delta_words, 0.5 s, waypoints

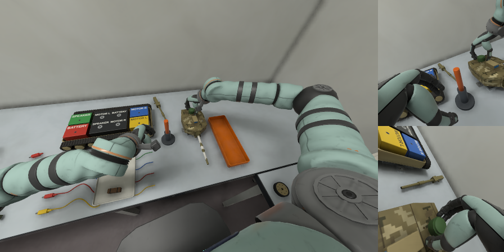R 43 460 458, 1 100 -1, -66 1 75, 39, tips 12 14 104, 18 66 105, 4 65 105. L -102 396 243, 39 89 24, 38 7 -92, 46, tips 12 -10 104, 18 -69 105, 3 -69 105. Base. Head -22 43. Camera 1322, 5 79 61, 100 -6 0

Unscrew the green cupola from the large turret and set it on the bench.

R right 1 away 2 tipaway 1 cw 62 close 3t500502500i500498500m500499500 L right 0 close 1t500500500i500500500m500500500
